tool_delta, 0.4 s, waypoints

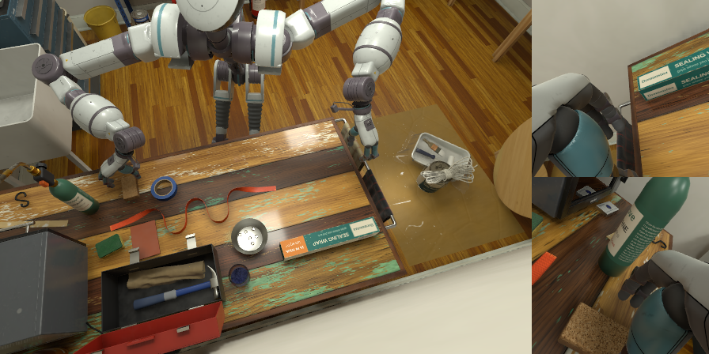R -606 1106 535, -1 100 0, -95 -1 -32, 90, tips 21 3 153, 30 113 155, 6 113 155. L 367 970 601, 0 100 0, -53 0 85, 56, tips 21 -20 153, 30 -96 155, 6 -96 154. Base. Camera 1192, 0 90 44, 100 0 0

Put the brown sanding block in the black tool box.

R503501513500500500497t501503500i500499500m500499500 L500500500500500500501t500500500i500500500 B500500500
